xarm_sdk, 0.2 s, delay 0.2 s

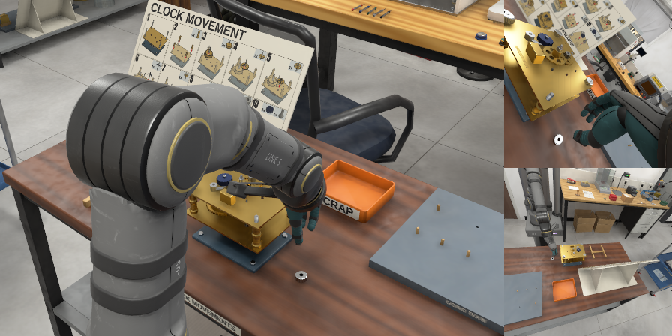R 451 93 94, -1 -1 -100, 96 28 -1, 24, tips 12 21 104, 21 58 106, 5 58 105. Base. Camera -143 -296 702, 63 52 -57, 63 -78 -1
arm.set_servo_cartesian([450.9, 92.8, 93.8, -179.2, 0.6, 106.2])
arm.set_gripper_position(258)
arm.move_thumb(12.4, 20.7, 104.5)
arm.move_index(20.5, 57.9, 105.5)
arm.move_middle(4.8, 57.5, 105.1)
base.move(0.0, 0.0, 0.0)

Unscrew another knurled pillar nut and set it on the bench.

arm.set_servo_cartesian([457.1, 100.1, 92.4, -179.9, 0.3, 86.5])
arm.set_gripper_position(261)
arm.move_thumb(12.5, 20.4, 104.5)
arm.move_index(20.5, 58.0, 105.5)
arm.move_middle(4.8, 57.6, 105.1)
base.move(-0.1, -0.1, 0.0)
